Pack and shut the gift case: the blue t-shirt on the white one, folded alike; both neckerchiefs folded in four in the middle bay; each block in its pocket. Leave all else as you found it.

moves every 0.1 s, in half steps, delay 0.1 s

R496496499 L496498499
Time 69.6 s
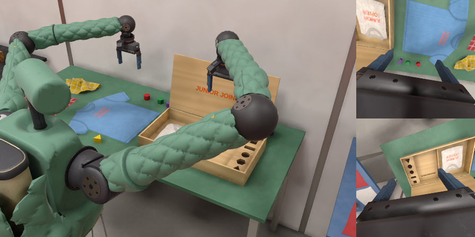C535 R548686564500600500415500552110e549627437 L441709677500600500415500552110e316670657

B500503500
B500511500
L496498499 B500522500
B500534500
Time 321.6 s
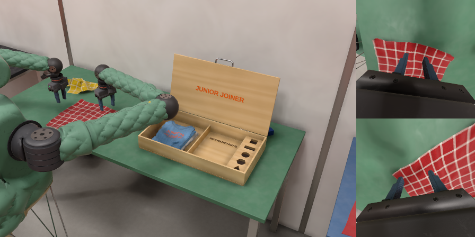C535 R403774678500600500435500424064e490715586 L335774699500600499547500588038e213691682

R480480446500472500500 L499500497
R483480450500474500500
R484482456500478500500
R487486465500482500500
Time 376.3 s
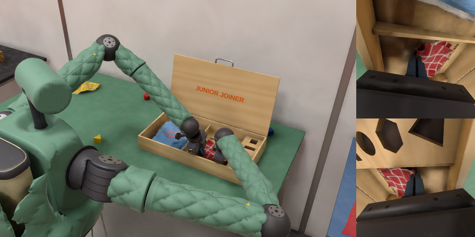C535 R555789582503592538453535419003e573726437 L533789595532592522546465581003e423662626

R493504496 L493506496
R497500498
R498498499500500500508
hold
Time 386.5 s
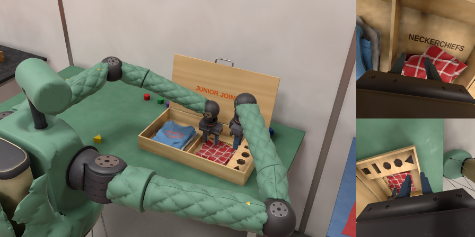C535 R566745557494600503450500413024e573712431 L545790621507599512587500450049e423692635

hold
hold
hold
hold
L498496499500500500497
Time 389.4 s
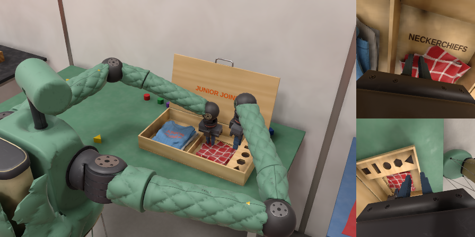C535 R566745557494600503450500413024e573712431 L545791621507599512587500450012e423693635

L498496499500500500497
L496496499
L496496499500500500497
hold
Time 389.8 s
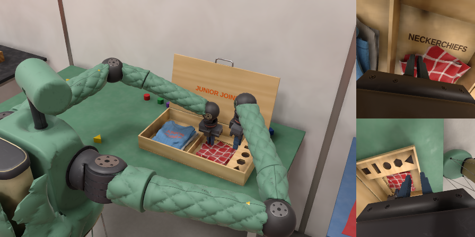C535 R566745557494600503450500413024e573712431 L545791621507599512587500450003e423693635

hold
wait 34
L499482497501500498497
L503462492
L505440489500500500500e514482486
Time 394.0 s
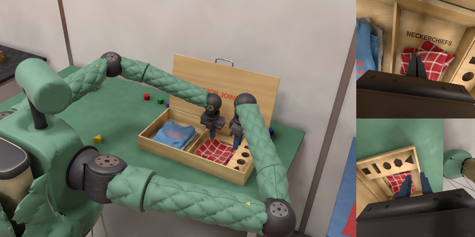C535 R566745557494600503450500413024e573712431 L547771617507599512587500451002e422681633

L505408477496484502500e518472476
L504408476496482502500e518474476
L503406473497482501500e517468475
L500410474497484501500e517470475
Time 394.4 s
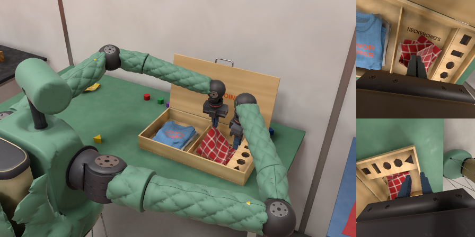C535 R566745557494600503450500413024e573712431 L549754613504599510592500461002e423672630

L500406474497484501500e518470473
L498408477496486502500e518474473
L499404480496486502500e516472472
L498406484497486501500e515474474
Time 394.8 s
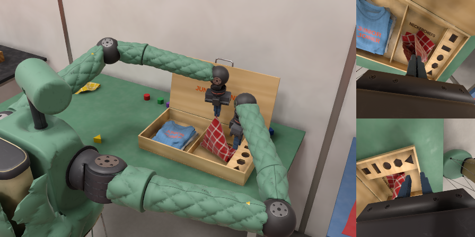C535 R566745557494600503450500413024e573712431 L549732607502600508596500472002e423662625

L497408486497484501500e515476474
L494408491497478501500e512474474
L492408494496472499500e512472474
L493406496496468499500e512472472
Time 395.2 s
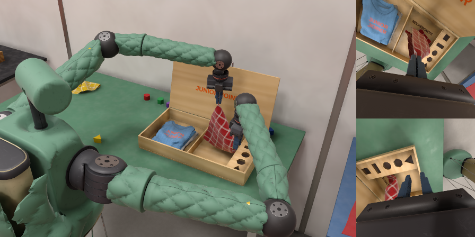C535 R566745557494600503450500413024e573712431 L549713605501600506599500488002e422653622

L492404497498468499500e515474469
L492404497498470499500e517474468
L492404497498472499500e518474466
L492408497497472501500e519476464
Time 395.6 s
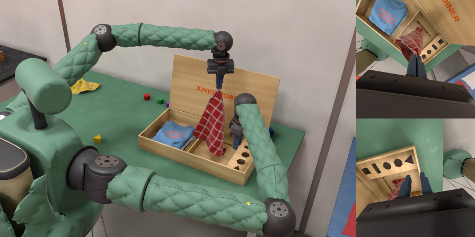C535 R566745557494600503450500413024e573712431 L548692605500600504599499511002e421643617

L492408497497470501500e520478463
L491408499498468499500e520480463
L491416499498470499500e519486464
L491446499498482499500e522496474
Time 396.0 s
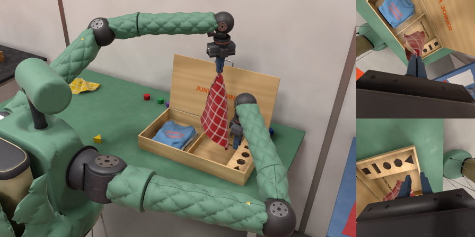C535 R566745557494600503450500413024e573712431 L547674604500600503594499533002e420636611

hold
hold
hold
hold
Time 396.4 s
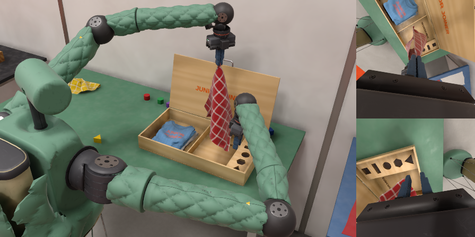C535 R566745557494600503450500413024e573712431 L547672604500600502593499535002e420635610

hold
hold
L494496498
hold
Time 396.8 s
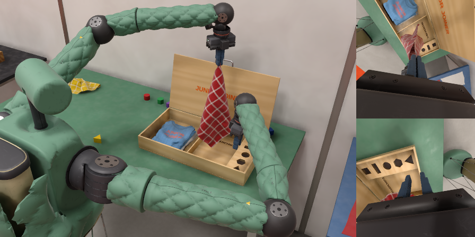C535 R566745557494600503450500413024e573712431 L547672604500600502594499535002e420635610

hold
hold
hold
L494470498498486499500
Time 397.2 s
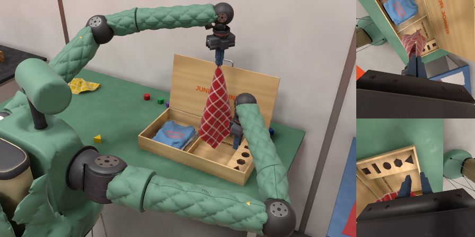C535 R566745557494600503450500413024e573712431 L547672604500600502594499535002e420635610

L490446501497472501500
L486444503497468501500e519492472
L479458506498468499500
L458464523498470499500
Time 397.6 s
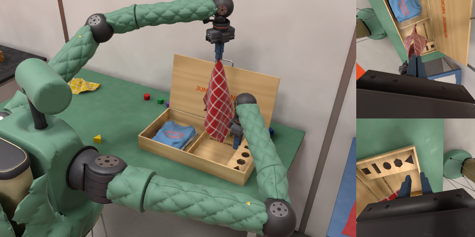C535 R566745557494600503450500413024e573712431 L545663605500600500585500552002e418630608

L435468541498474499500e465490525
L421474551500478500500e449488533
L416480550500480500500e448490535
L417484546500482500500e448494535
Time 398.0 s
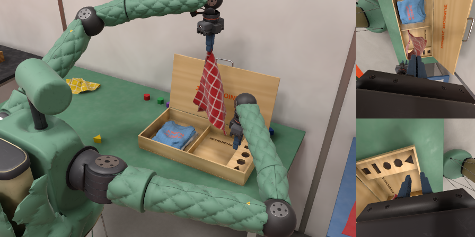C535 R566745557494600503450500413024e573712431 L532657613500600500574500567002e403625616

L420486545500484500500e449498533
L421488546499484502500e449498533
L420490548499484502500e447500532
L419494550500486500500e445502533
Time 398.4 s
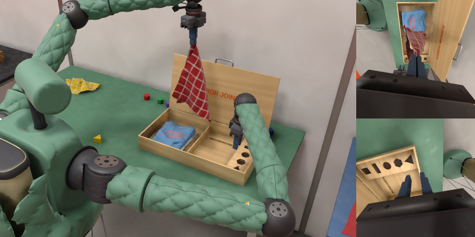C535 R566745557494600503450500413024e573712431 L515655623500600500565500576002e387622623

L419498550500486500500e446506531
L418498551500488500500e446508531
L423502552500492500500e450514529
L423506555500494500500e450516529
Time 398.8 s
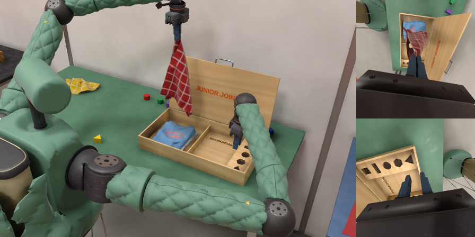C535 R566745557494600503450500413024e573712431 L498655634501600500558500582002e370622630

L425510556500494500500e452518528
L426512557500492500500e455518528
L429514556500492500500e457520525
L437516552500494500500e464520522
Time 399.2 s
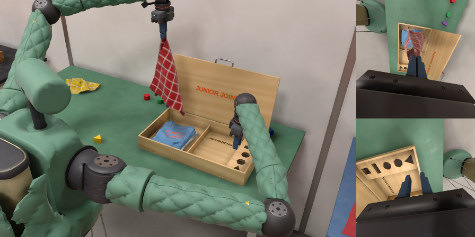C535 R566745557494600503450500413024e573712430 L481659648501600500553500585002e355624636

L444516545502496501500
L459512533502496501500
L471508522
L483502511
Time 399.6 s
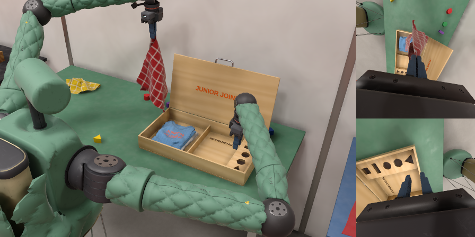C535 R566745557494600503450500413024e573712430 L472662656500600500550500586002e347627639

hold
hold
hold
hold
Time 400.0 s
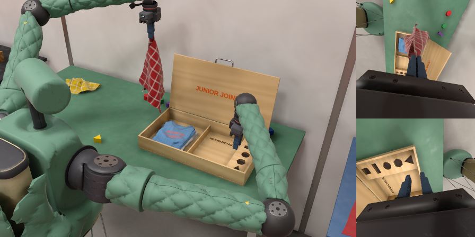C535 R566745557494600503450500413024e573712430 L472662656500600500550500586002e347627639

hold
L497498501
hold
hold
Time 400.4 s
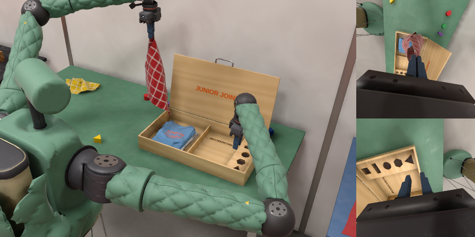C535 R566745557494600503450500413024e573712430 L472662657500600500550500586002e347627639

hold
hold
hold
B500505500
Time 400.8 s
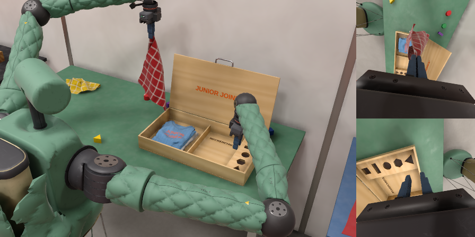C535 R566745557494600503450500413024e573712430 L472662657500600500550500586002e347627639

B500516500
B500529499
L485496504498498499500 B500541499
L485496504 B500550499
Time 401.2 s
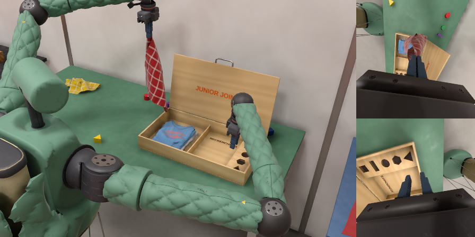C535 R559746561494600503450500414024e563712437 L466663661500600501550500586002e336628645

B500558500
B500562500
B500564500
B500563500
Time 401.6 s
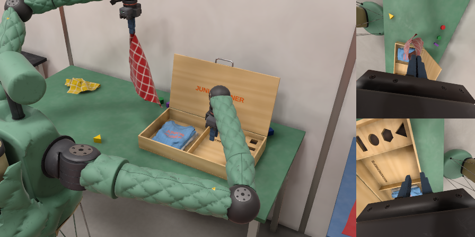C535 R536745574494600503450500414024e540712450 L442662674500600500550500587002e315627659

L502498497 B500559500
B500553500
B500546500
B500535500
